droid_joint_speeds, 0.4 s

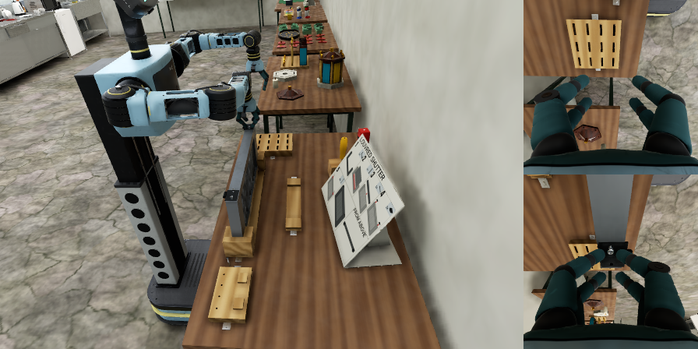R joints 84 -11 -98 81 -96 65 93, 351 215 266, 0 31 -95, -100 0 0, 14, tips 19 -15 131, 19 15 131, -19 15 131, -19 -15 131. L joints 109 98 -107 114 88 -92 16, 365 461 329, 1 1 -100, -100 -1 -1, 57, tips 18 36 131, 19 -37 131, -19 -36 131, -19 36 131. Torso joints 800. Base. Camera 562 -1030 892, -11 80 -59, 99 9 -8

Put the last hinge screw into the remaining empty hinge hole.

[0.08, 0.01, 0.09, 0.04, 0.06, 0.08, 0.02, 0.87, 0.000, 0.000, 0.000, 0.000, 0.000, 0.000, 0.000, 0.000, 0.000, 0.000, 0.000, 0.000, 0.00, 0.00, 0.00, 0.00, 0.00, 0.00, 0.00, 0.49, 0.000, 0.000, 0.000, 0.000, 0.000, 0.000, 0.000, 0.000, 0.000, 0.000, 0.000, 0.000, 0.000, 0.000, 0.000, 0.000]
